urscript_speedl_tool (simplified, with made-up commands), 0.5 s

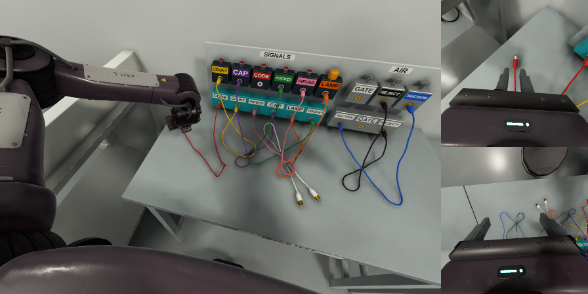R 442 202 112, 0 100 0, -97 0 24, 110. L -157 512 517, -27 77 58, 91 0 42, 23. Base. Head 14 52. Camera 583, 0 79 61, 100 0 0

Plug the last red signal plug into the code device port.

right: speedl(in_tool([-0.001, 0.001, 0.000, 0.00, 0.00, 0.00]), a=5)
right: rq_move(0)
left: speedl(in_tool([0.001, 0.006, 0.107, -0.02, 0.01, 0.02]), a=5)
left: rq_move(203)
set_base([0.000, 0.000, 0.000])
set_head([0.00, 0.00])
